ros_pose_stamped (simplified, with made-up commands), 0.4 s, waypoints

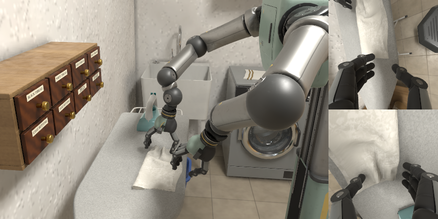R 493 -103 908, 20 -3 -98, 97 -14 20, 87, tips 0 -52 146, 23 53 147, 0 53 147, -23 53 146. L 381 168 981, 45 -27 -85, -83 23 -51, 39, tips 0 29 145, 23 -28 147, 0 -28 146, -23 -28 147. Camera 370 1085 1546, 8 -93 -37, -100 -10 1
right_pose: {position: {x: 0.4930, y: -0.1025, z: 0.9084}, orientation: {x: 0.753, y: 0.650, z: 0.069, w: 0.077}}
right_gripper: {position: 0.0871}
right_thumb: {thumb_x: 0.0000, thumb_y: -0.0521, thumb_z: 0.1456}
right_index: {index_x: 0.0230, index_y: 0.0529, index_z: 0.1466}
right_middle: {middle_x: 0.0000, middle_y: 0.0527, middle_z: 0.1467}
right_ring: {ring_x: -0.0230, ring_y: 0.0528, ring_z: 0.1465}
left_pose: {position: {x: 0.3812, y: 0.1683, z: 0.9815}, orientation: {x: -0.565, y: 0.779, z: -0.252, w: 0.104}}
left_gripper: {position: 0.0394}
left_thumb: {thumb_x: 0.0000, thumb_y: 0.0294, thumb_z: 0.1452}
left_index: {index_x: 0.0230, index_y: -0.0278, index_z: 0.1467}
left_middle: {middle_x: 0.0000, middle_y: -0.0277, middle_z: 0.1464}
left_ring: {ring_x: -0.0230, ring_y: -0.0278, ring_z: 0.1465}

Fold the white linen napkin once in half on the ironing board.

right_pose: {position: {x: 0.4942, y: -0.1033, z: 0.9217}, orientation: {x: 0.753, y: 0.650, z: 0.069, w: 0.077}}
right_gripper: {position: 0.0859}
right_thumb: {thumb_x: 0.0000, thumb_y: -0.0527, thumb_z: 0.1446}
right_index: {index_x: 0.0230, index_y: 0.0526, index_z: 0.1465}
right_middle: {middle_x: 0.0000, middle_y: 0.0517, middle_z: 0.1467}
left_pose: {position: {x: 0.3819, y: 0.1684, z: 0.9809}, orientation: {x: -0.565, y: 0.779, z: -0.251, w: 0.104}}
left_gripper: {position: 0.0399}
left_thumb: {thumb_x: 0.0000, thumb_y: 0.0290, thumb_z: 0.1451}
left_index: {index_x: 0.0230, index_y: -0.0274, index_z: 0.1466}
left_middle: {middle_x: 0.0000, middle_y: -0.0284, middle_z: 0.1464}
left_ring: {ring_x: -0.0230, ring_y: -0.0277, ring_z: 0.1464}
